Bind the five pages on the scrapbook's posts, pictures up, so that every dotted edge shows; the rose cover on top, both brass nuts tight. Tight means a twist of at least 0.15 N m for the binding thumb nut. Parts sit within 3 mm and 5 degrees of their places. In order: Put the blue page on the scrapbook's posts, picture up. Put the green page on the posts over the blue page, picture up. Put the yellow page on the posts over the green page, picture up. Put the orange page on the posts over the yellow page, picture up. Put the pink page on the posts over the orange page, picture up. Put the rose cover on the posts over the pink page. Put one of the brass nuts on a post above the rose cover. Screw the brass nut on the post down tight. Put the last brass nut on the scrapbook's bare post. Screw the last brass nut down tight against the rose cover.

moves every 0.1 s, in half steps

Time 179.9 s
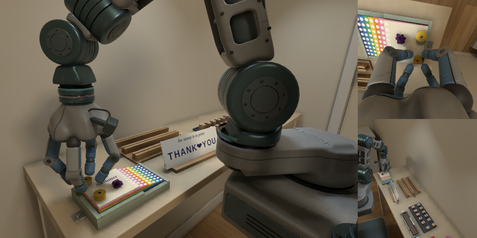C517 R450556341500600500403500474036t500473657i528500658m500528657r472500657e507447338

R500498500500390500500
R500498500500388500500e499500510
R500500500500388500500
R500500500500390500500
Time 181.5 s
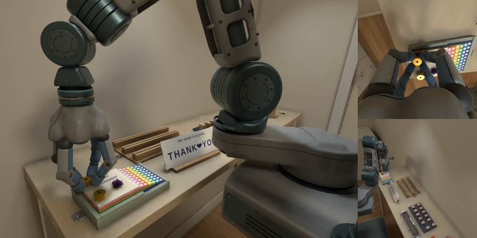C517 R450557341500600501599500486021t500481658i519500658m500521657r479500657e506448349

R502500501500548500500t500499500i494500500m500496501r504500501
R502500501500588500500i499500499m500495500r502500500
R500500500500606500500t500507497i493500496m500495497r506500496
R498500499500610500500t500511495i487500492m500489493r513500492
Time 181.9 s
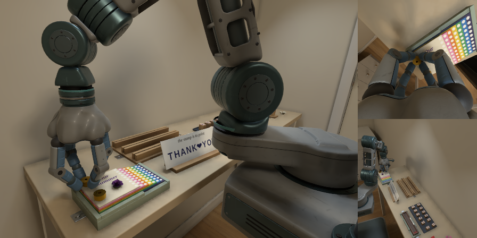C517 R450557341500600500578500438019t500481658i518500658m500519658r480500658e507447347

R498500501500612500500t500514493i481500490m500484490r518500490
R500500500500612500500t500512494e500498477
R500498500500610500500t500511495i483500491
R500498500502610501500
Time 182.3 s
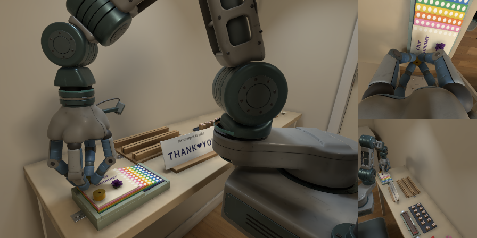C517 R450557341500600500507500400016t500483657i516500657m500518657r481500656e506447343

R500498500500610500500
R500498500500612500500
R499498502500612500500
R499500502500610500500
